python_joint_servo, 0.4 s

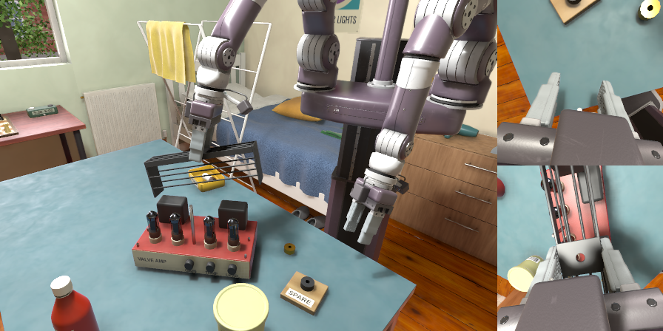R joints 18 11 51 75 -7 29 61, 485 -340 279, 21 -13 -97, -94 -30 -16, 51. L joints -26 16 79 75 4 -12 -29, 387 32 108, 34 -15 -93, -75 -64 -17, 50. Torso joints 966. Base. Camera 1017 51 573, -80 -39 -45, -45 90 1
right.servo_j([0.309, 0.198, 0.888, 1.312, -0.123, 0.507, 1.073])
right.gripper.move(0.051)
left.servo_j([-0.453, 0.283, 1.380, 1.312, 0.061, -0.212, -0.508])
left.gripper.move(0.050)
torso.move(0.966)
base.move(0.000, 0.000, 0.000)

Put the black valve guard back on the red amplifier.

right.servo_j([0.117, 0.434, 0.771, 1.041, -0.520, 0.775, 1.483])
right.gripper.move(0.030)
left.servo_j([-0.456, 0.279, 1.382, 1.317, 0.068, -0.216, -0.512])
